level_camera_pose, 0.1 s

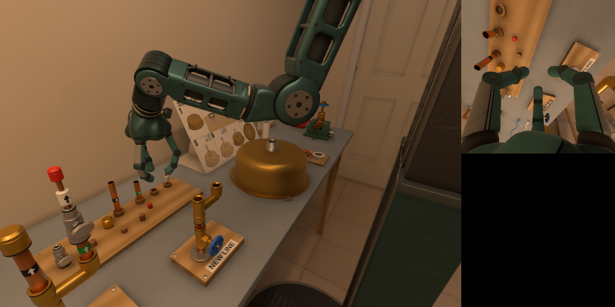R -182 291 490, 2 100 -1, 72 -2 -70, 38, tips 0 -27 153, 24 14 153, -24 14 152. Base. Camera 467, 0 44 90, 100 -1 0
R454573373502600499572498430038t500500500i500500500m500500500 B500500500

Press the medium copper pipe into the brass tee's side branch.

R445577382500600500573500432038i501500499m500500499
